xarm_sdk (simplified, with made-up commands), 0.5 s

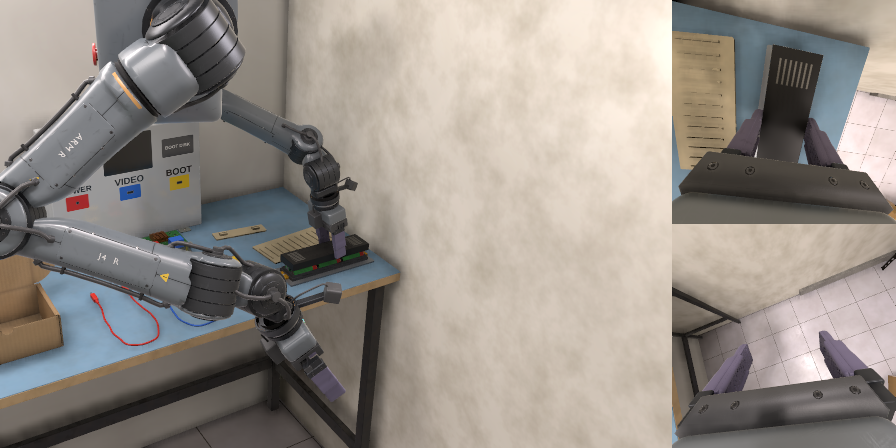R 218 -316 203, 53 11 -84, 16 -99 -3, 94. L 401 342 52, 19 7 -98, 36 -93 0, 58. Base. Camera -37 -1276 969, 24 86 -45, 97 -24 6
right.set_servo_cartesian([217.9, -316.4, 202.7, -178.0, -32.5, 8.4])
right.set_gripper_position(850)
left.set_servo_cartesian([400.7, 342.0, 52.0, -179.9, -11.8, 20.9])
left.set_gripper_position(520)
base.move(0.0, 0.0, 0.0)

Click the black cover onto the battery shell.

left.set_servo_cartesian([400.8, 341.9, 39.4, -180.5, -12.2, 20.5])
left.set_gripper_position(436)
